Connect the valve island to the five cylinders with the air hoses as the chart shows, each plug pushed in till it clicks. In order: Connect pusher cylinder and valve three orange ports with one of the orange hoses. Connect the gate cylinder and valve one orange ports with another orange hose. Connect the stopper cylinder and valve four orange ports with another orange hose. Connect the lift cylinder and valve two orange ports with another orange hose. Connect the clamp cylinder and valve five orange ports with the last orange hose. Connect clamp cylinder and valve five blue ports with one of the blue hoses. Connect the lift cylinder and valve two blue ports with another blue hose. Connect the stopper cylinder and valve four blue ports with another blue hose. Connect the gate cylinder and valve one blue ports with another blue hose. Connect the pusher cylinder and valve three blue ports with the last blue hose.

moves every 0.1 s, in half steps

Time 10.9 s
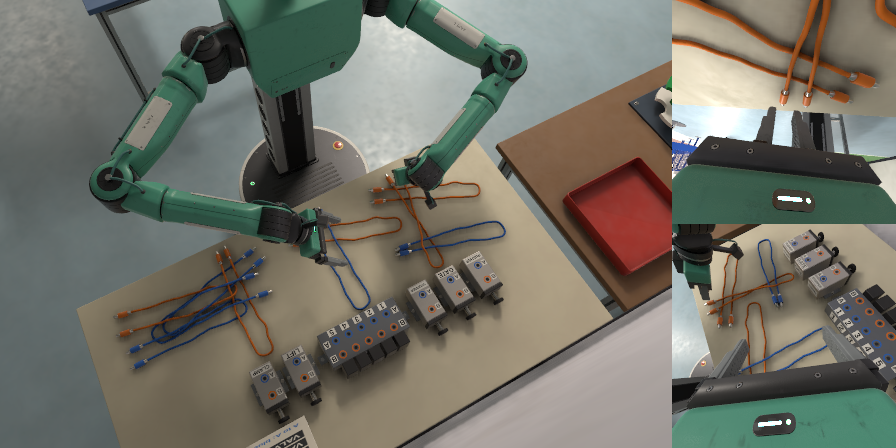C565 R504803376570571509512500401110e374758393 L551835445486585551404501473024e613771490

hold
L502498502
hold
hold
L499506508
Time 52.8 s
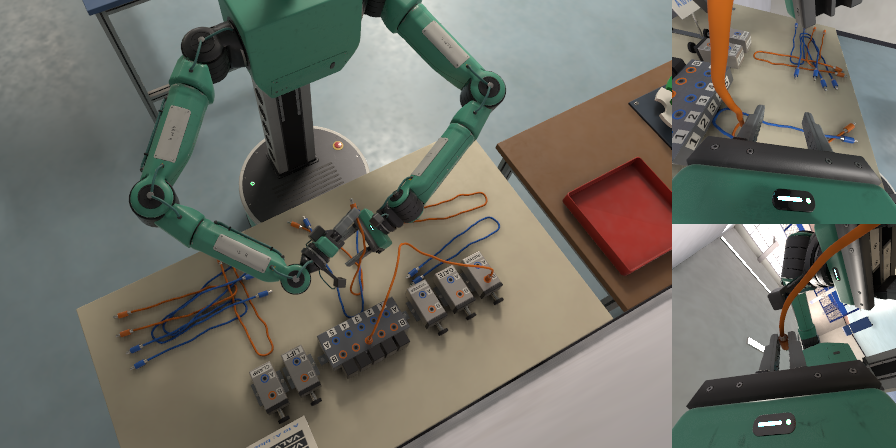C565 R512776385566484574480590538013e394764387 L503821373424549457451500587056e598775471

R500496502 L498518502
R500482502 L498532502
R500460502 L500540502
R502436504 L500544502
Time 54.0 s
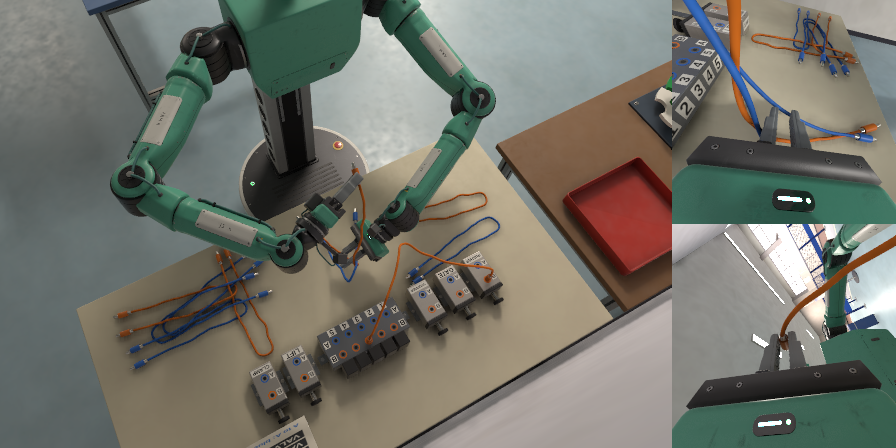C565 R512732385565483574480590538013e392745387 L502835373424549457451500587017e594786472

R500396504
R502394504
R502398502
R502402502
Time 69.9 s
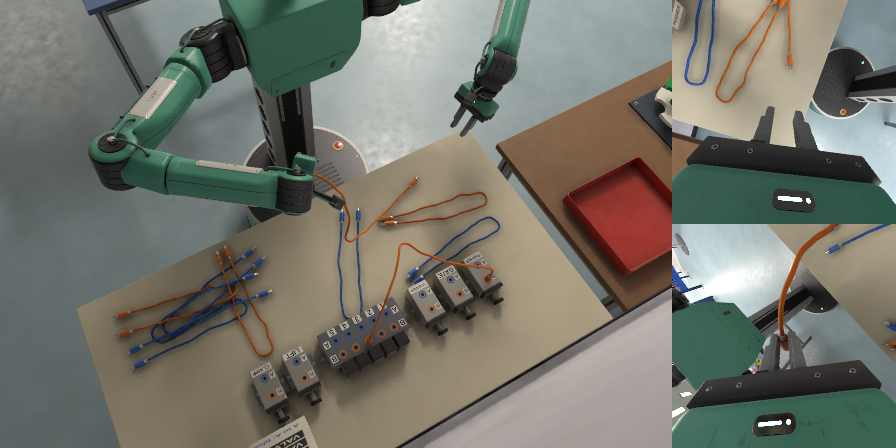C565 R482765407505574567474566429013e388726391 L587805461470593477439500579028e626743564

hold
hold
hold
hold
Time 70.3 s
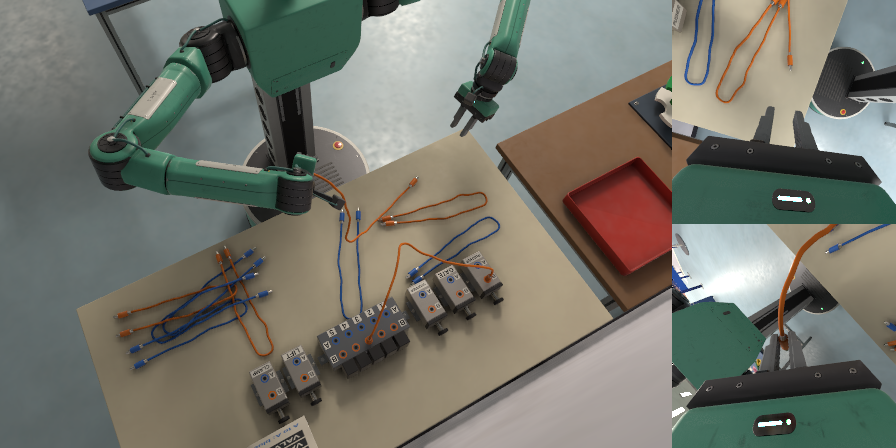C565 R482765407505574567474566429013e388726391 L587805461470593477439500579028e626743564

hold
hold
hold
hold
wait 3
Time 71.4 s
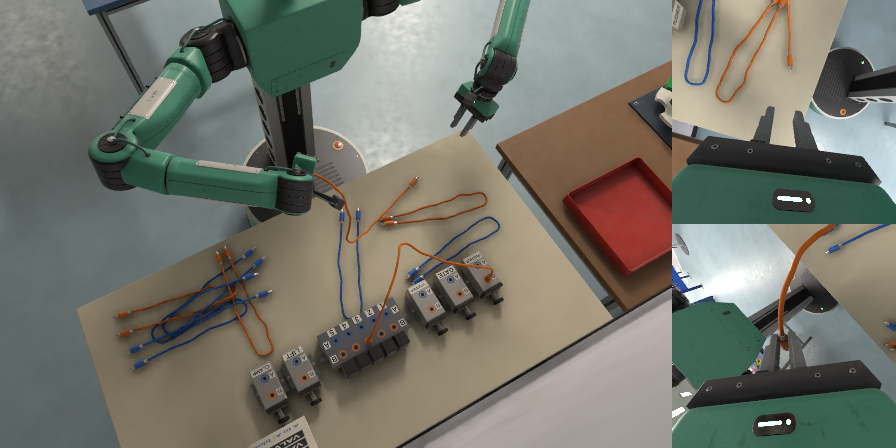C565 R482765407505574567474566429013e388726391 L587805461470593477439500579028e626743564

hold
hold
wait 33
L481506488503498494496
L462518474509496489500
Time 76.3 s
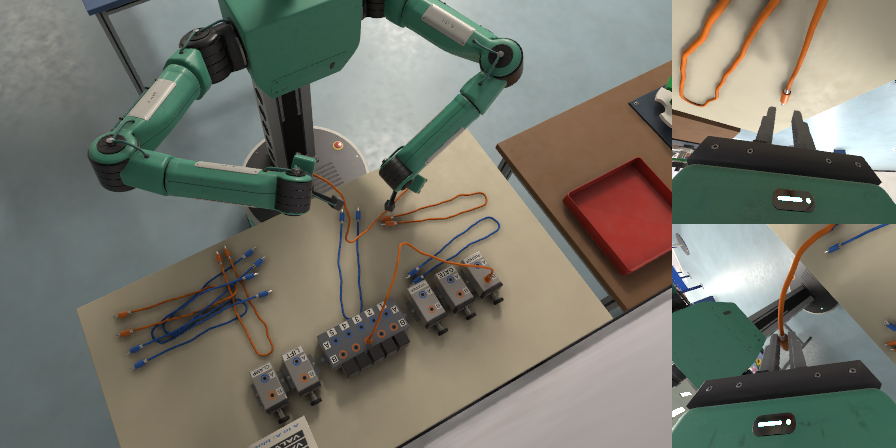C565 R482765406505574567474566429013e388726391 L557836440533585542420501561024e602746471

hold
hold
hold
hold
L504498504
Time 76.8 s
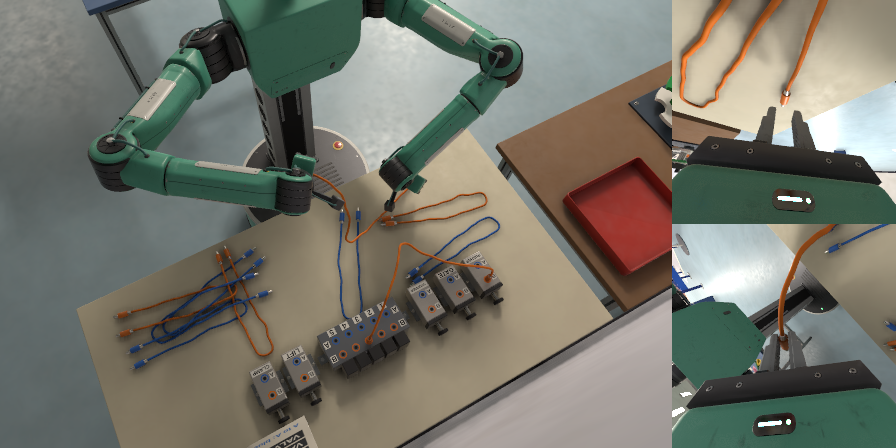C565 R482765406505574567474566429013e388726391 L557836440533585542421501561024e602746471

hold
hold
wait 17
L502508502
L502516504502502500500
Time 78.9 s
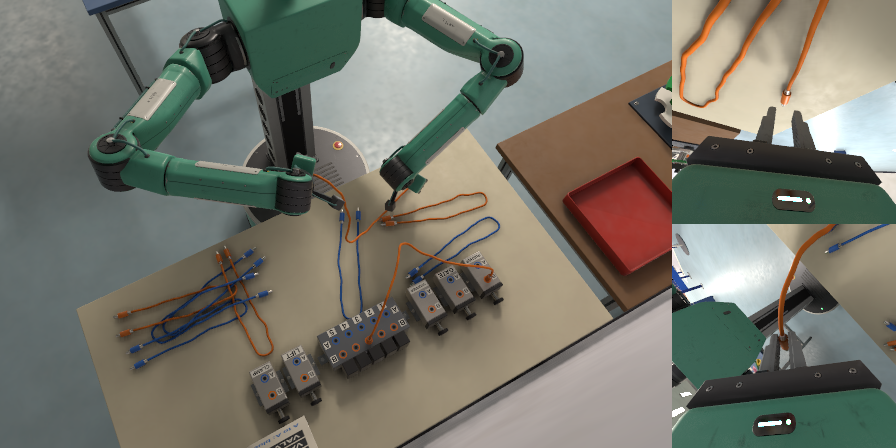C565 R482765406505574567474566429013e388726391 L558837440533585542421501561024e602747471

L501526506
L503530506502504498500
L503532506
L501530506
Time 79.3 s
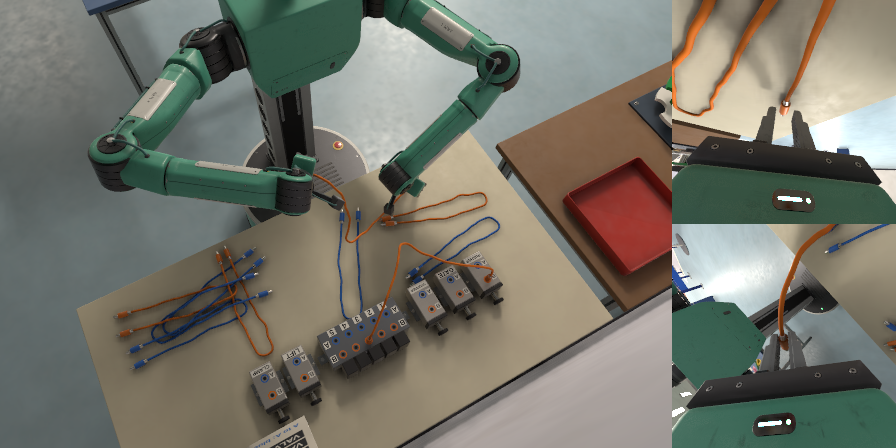C565 R482765406505574567474566429013e388726391 L558843441534584543422500563024e601751470

L502524504
L500516504
L500508504
hold
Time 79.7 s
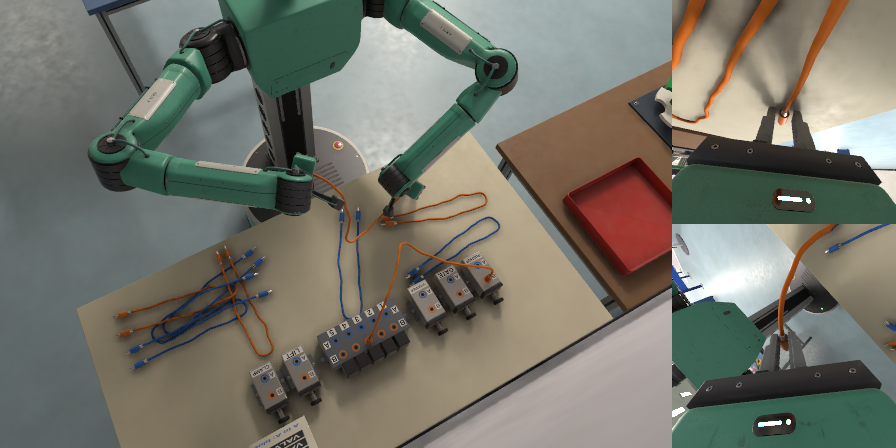C565 R482765406505574567474566429013e388726391 L558847442534584542422500563024e601753470

hold
hold
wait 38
L502500502500500500476
R502500500 L502496502
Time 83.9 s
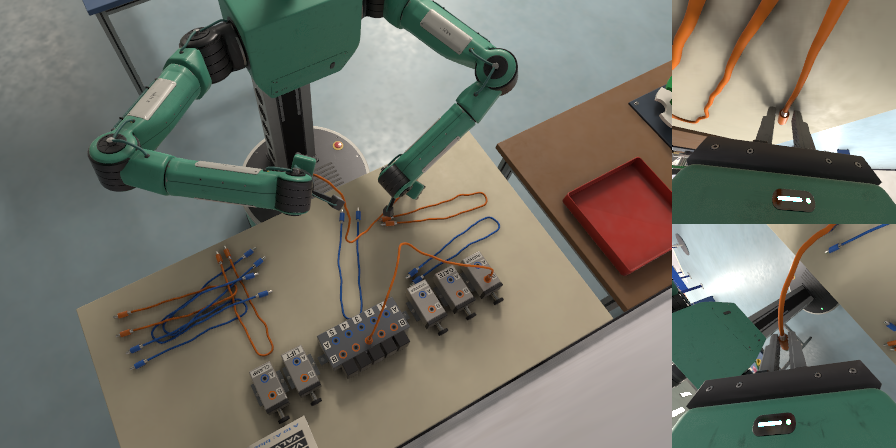C565 R482765406505574567474566429013e388726391 L558847442534584543422500563023e601753470

R509510489498500496500 L502476502
R516524475495502493500 L500452502498498502500
R528542456487506489500 L498426496489494509500
R538554441481508484500e517516490 L501410486478488516500e538442550
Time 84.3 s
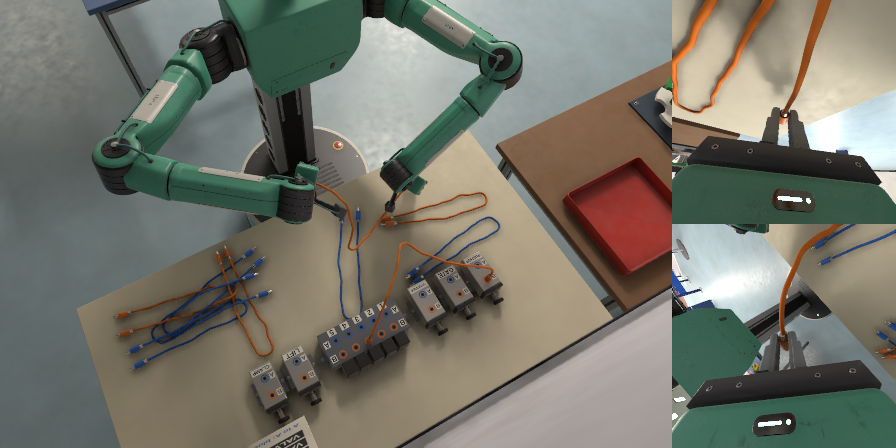C565 R485770400509576564476564427013e389728390 L558838441531586540421500561013e604747473

R545564432476510480500e513520491 L505414472466482523500
R549566428468514475500e503522494 L508430459457478528500
R549566426465518471500e496528496 L513448447451474530500
R547562426463520468500e488526499 L518460437449474529500
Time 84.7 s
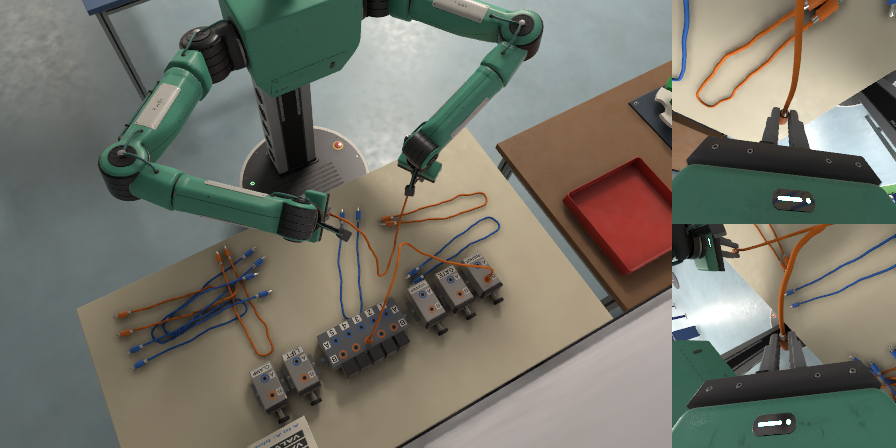C565 R495784385528584546479552417013e390733388 L560822432509598516412501548013e615739489

R545560430461522470500 L523468428447474527500
R545556432461524470500 L526472420446474523500
R545554432461526470500 L528478416444474519500
R543554432460528472500 L528482412442476517500
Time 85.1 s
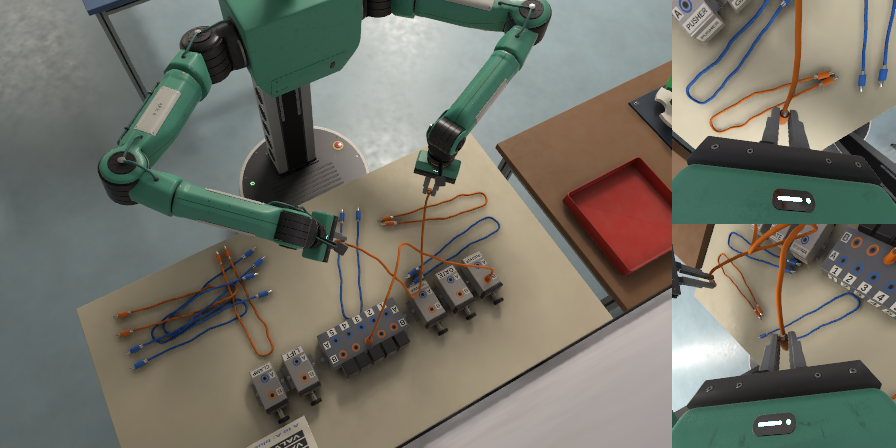C565 R505797370551584516474533409013e387738388 L566816416493597477405500530013e622743502

R540552433460530472500 L531486408442476515500
R540548437460532472500 L533490407445476513500e508536517
R537542447466528477500e531496491 L530496412449478509500e504538502
R532536455472524481500e535506489 L528500420455482506500
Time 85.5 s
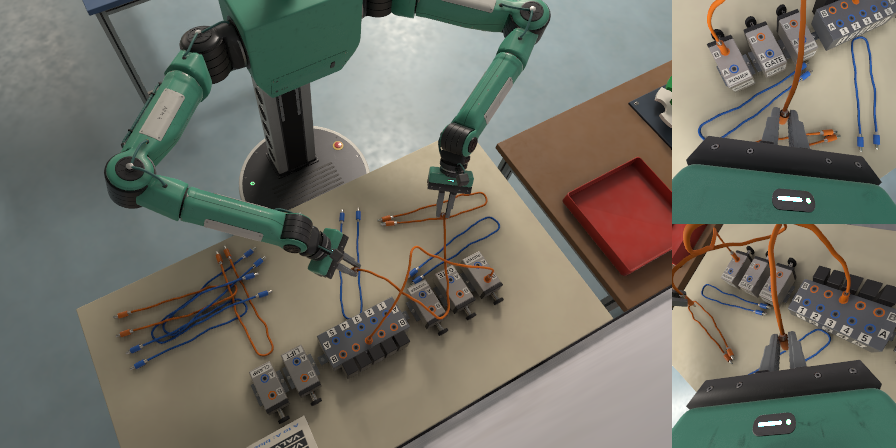C565 R513808356566573482458515410013e390739387 L573814396492580441401500513013e624750507

R532536457474522481500e523552490 L525506422459484504500
R534542453474524481500 L526516414460482502500
R537546449474526481500 L525526406462482502500
R537544451477522484500 L518534411472488501500e468576455
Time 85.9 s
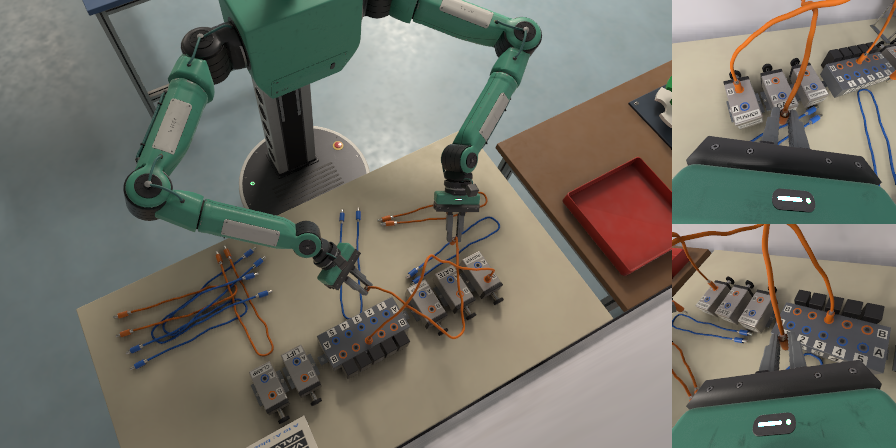C565 R521817346569559458445505417013e395756386 L579817378499560420400499501013e621764503

R534544459483516488500 L513542425482492500500e466556453
R529536469489508493500 L507540442490496499500
R522528480 L502536460
R513514491 L498520478
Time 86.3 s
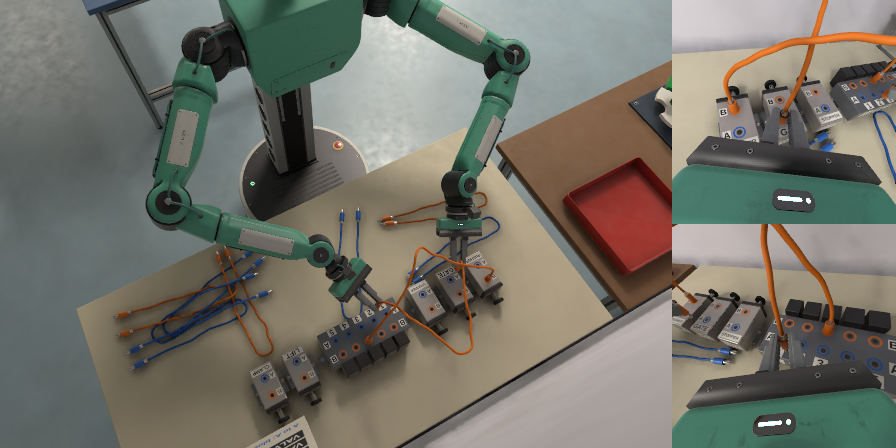C565 R527825338568552449439501420013e402770386 L581825365502553416400499498013e616773495

R504504498
hold
hold
hold
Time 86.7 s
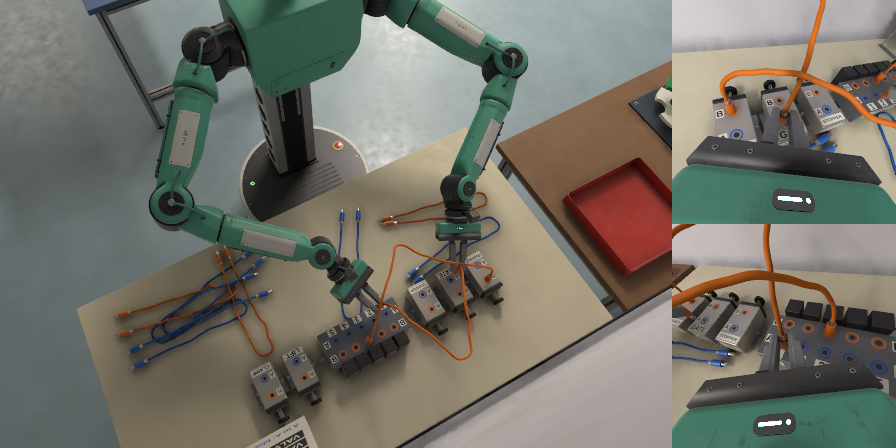C565 R528826338568552448439501421013e403770386 L581826364502554416400500498013e615773494

hold
R500498502
R502498502 L498498502
hold
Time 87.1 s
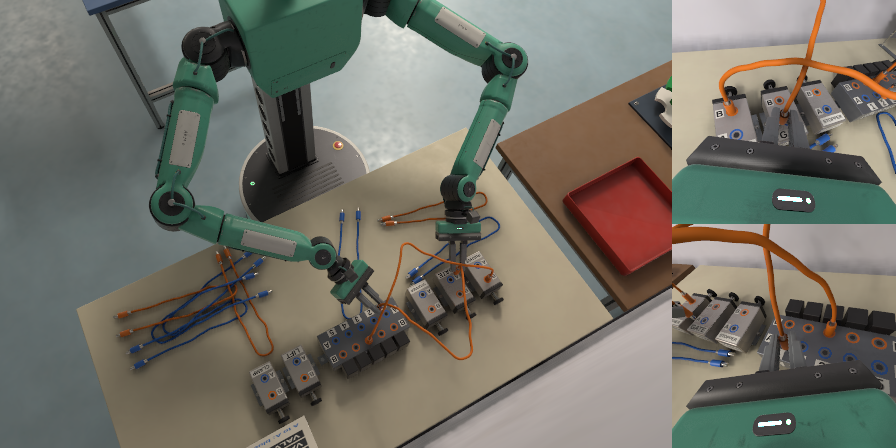C565 R528826338568552448439501421013e403771386 L581826364502554416400500498013e615773494

hold
hold
hold
hold
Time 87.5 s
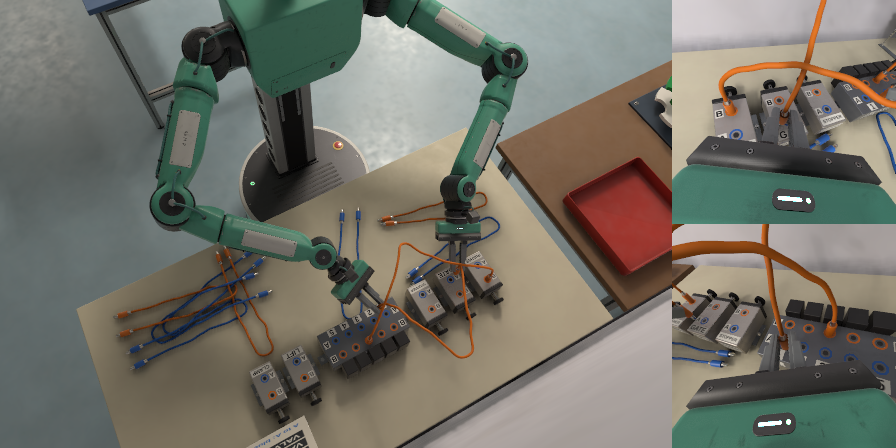C565 R528826338568552448439501421013e403771386 L581826363502554416400500498013e615773494

hold
hold
hold
R509496491 L501496488
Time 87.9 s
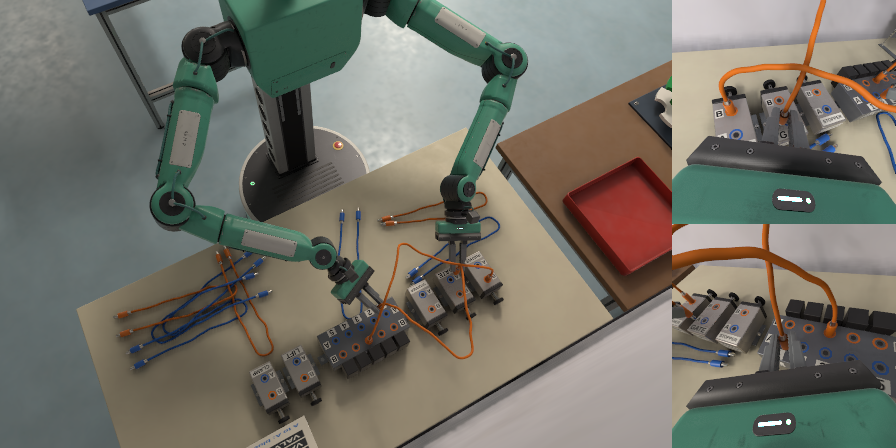C565 R528826338568552448439501421013e403771386 L581826363502554416400500498013e615773494

R520494478500502498500 L505496470
R533494465e549492492 L506496454504500500500
R538496459500502498500e555488493 L509496449506500501500
R534496463 L506498452504500500500
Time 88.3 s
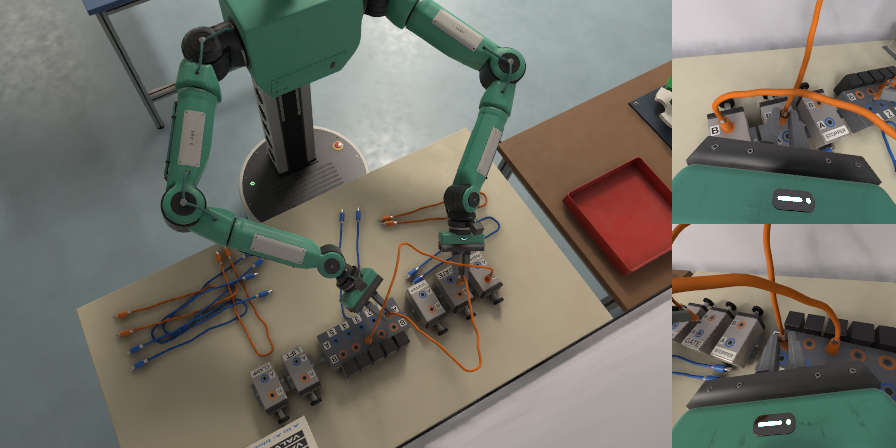C565 R535825331568551448438502421013e411769385 L582826354501555417400499498013e611770486

R522504476 L505506468
R511510489 L501510486
R504516498 L500516498
R500522502498500498500 L500522502e491508491
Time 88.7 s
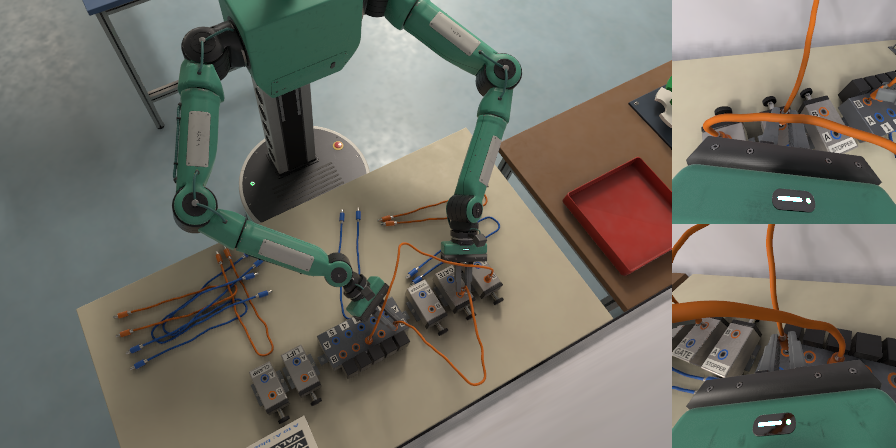C565 R538828327568551448438502421013e416770385 L583828350501556417400499498013e608771481

R500526502 L498526502
R498522502 L498522502502500500500
hold
hold
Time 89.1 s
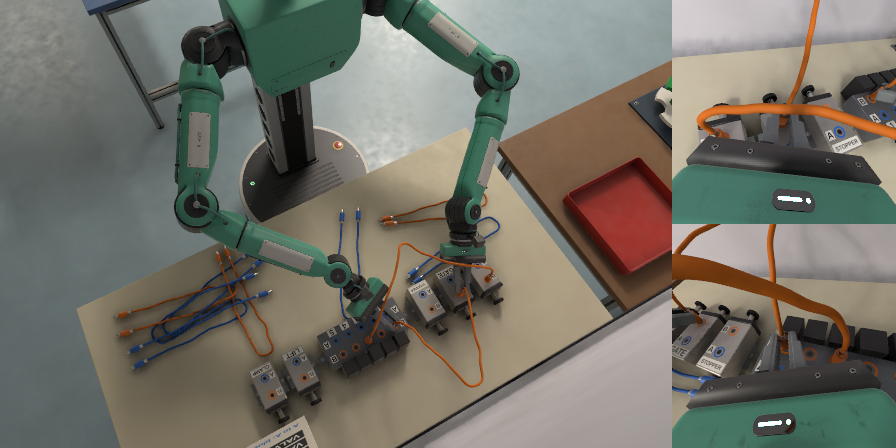C565 R538830327569549447438502421013e416774386 L583830350502556417400500498013e607771481

R498520502504500504500 L500520502504500500500
R498530502 L500530502506500499500
R498536502 L500536502
R498540502 L500540502
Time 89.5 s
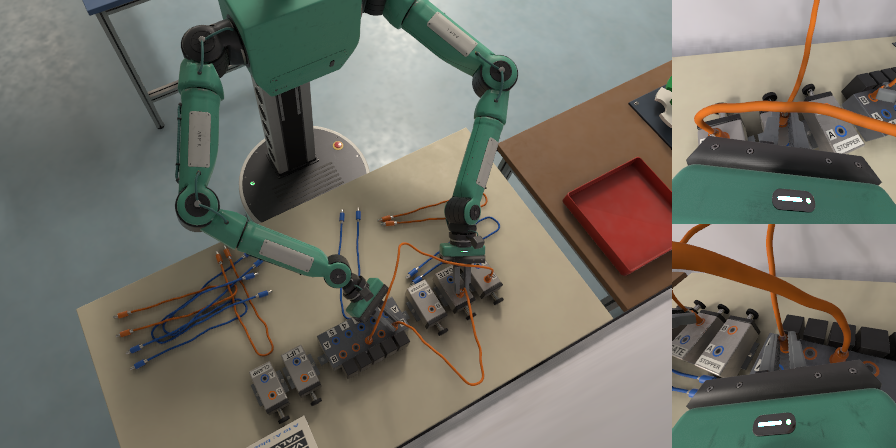C565 R538832327569549447438502421014e417776386 L583832350502556417400500498014e606772480

R498532502 L500532502
R496532502 L500530504
R498524502 L500524502
R498516502e511474493 L500514502
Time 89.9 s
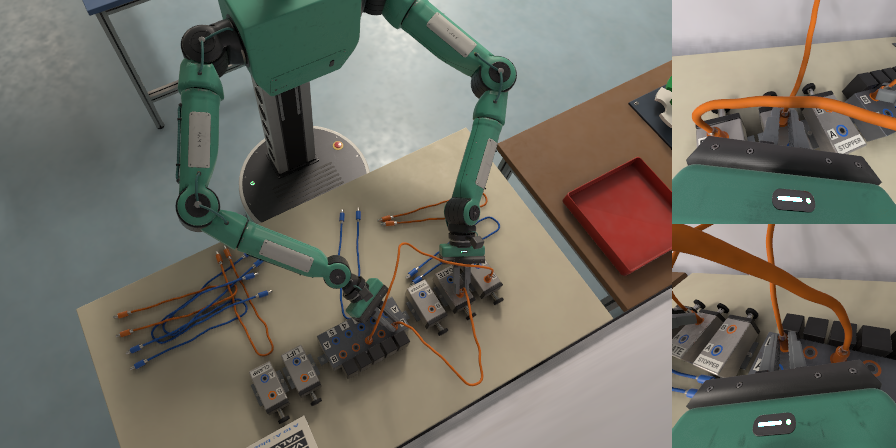C565 R538832327570548447438502421013e417777387 L583832350502555417400500498013e606773480

R498506502e507468493 L500506502
R498498502e505474494 L500498502
Re506486497 L500496502
R498496502502500502500
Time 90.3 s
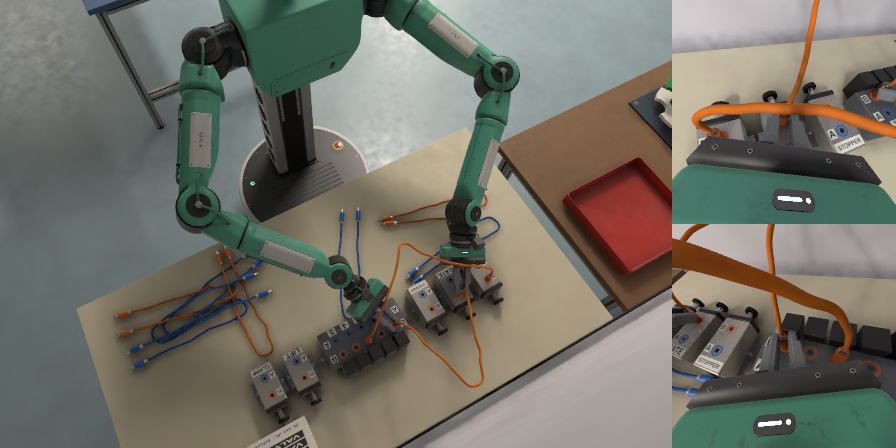C565 R538832327569551448438502421013e417772385 L583832350502558418400500498013e607771480

hold
hold
hold
hold
R498498502500500500511 L500498502500500500511
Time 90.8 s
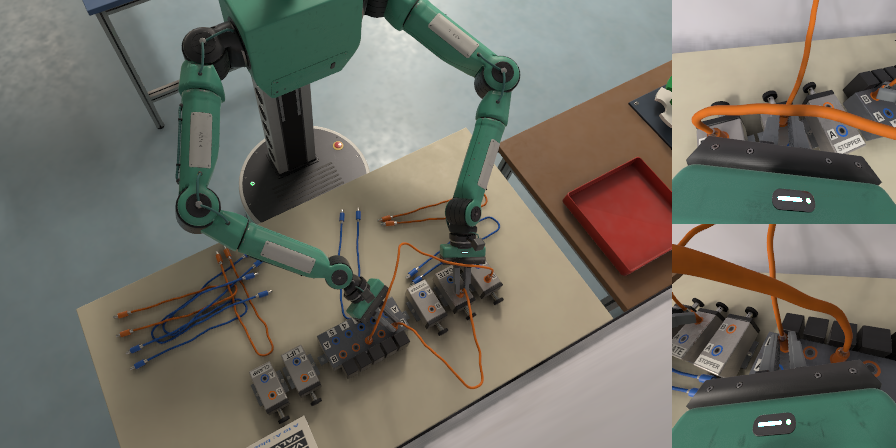C565 R538832327568551448439503421013e417771385 L583832350502558419400500498013e607771480

R496496504 L500496504
R483486514 L498486520
R467474527 L496474540
R450460542500498502500 L496458560502496500500e533480539
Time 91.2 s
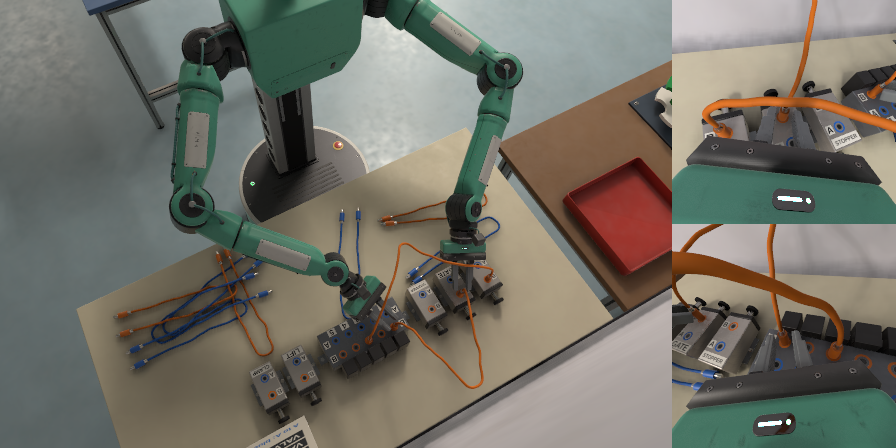C565 R535829329568552448438502421024e412770385 L584829353502558419400500498024e610770484

R437452552502494504500 L491450572508490501500e534470543
R426454561507482511500 L489454575522474504500e520460520
R419458567514470519500 L487464573537460507500
R428466558514468521500 L484476561539458510500
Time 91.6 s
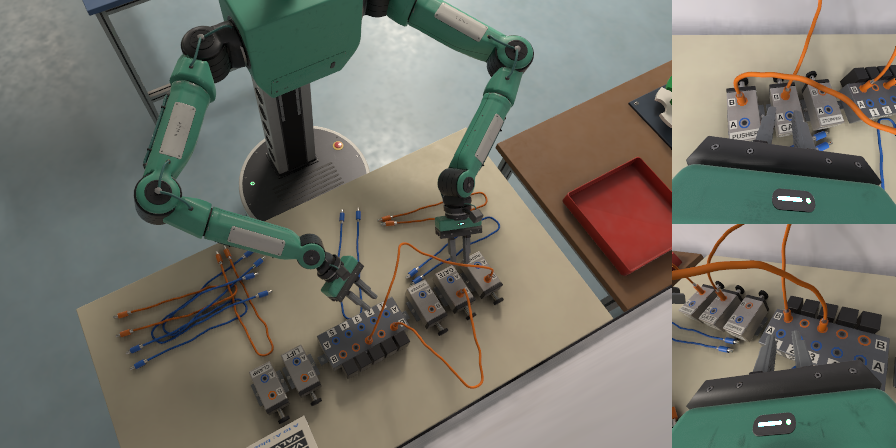C565 R520820342570559459448502414024e397754385 L582820368513569429402498480024e615762489

R444478543510474519500 L484488545531464509500
R454486536508478517500 L487496535525470508500
R457484532506480517500e509404513 L487494531525472510500
R450480536504478518500e475460514 L483490535527468513500
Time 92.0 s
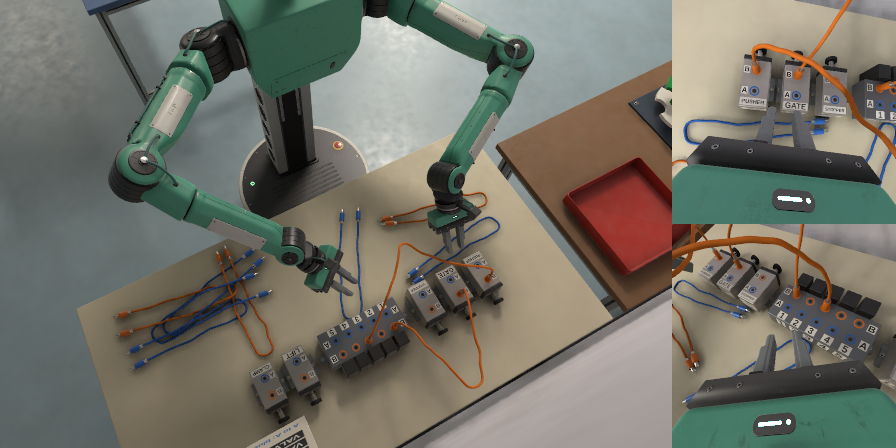C565 R509816349567570475464501407024e395730388 L579818376522583449410498457024e612758485

R431478554506468525500e432512518 L472490546534458519500
R409472568507458531500 L461490557540446526500
R396470577505456533500 L450492560541440534500
R392470578503458532500 L446494559538438540500e480508476
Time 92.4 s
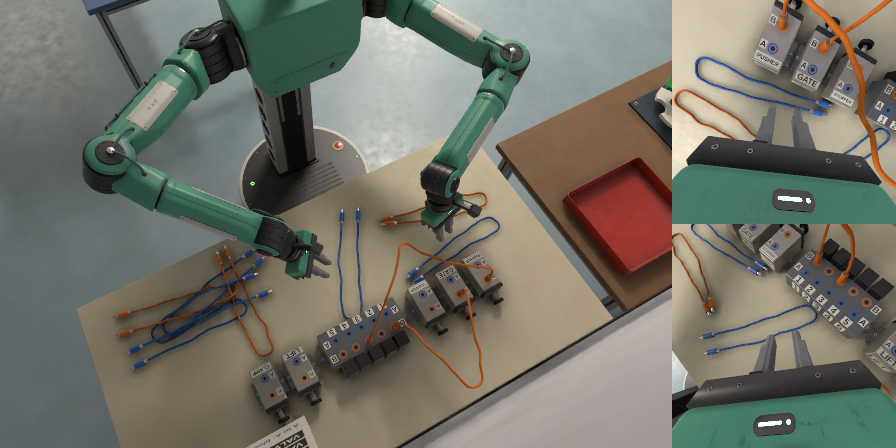C565 R491811362556583494489500401024e378731393 L571817387518596480431498427024e608756478

R394472577501464528500e422508537 L444500559534438545500e493518491
R403474567500472522500e424518539 L440502557530440549500
R421482553499482516500e441514535 L435508552523440552500
R447486535499490510500e462506525 L433514548517438554500
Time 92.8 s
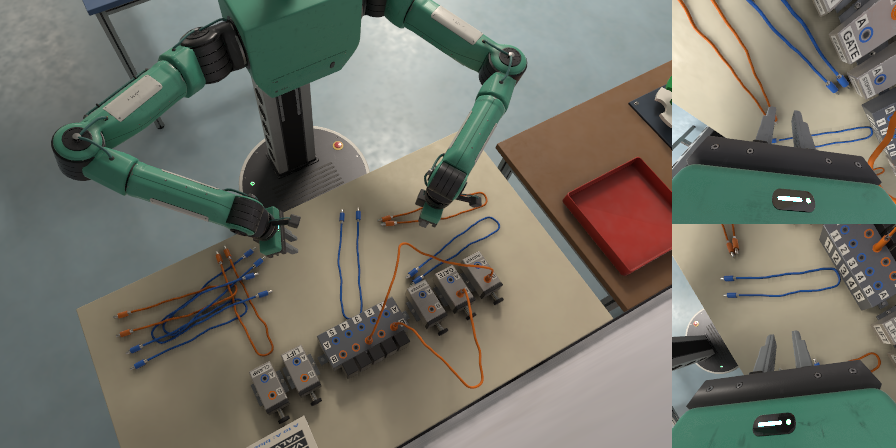C565 R471806376542591504510499401024e362732402 L558817398486599503470498405024e608762480

R474492518e485504511 L433530548511438555500
R493498505502498502500 L436542544505444553500
R500500502 L449558535502456540500
L464566523500472526500
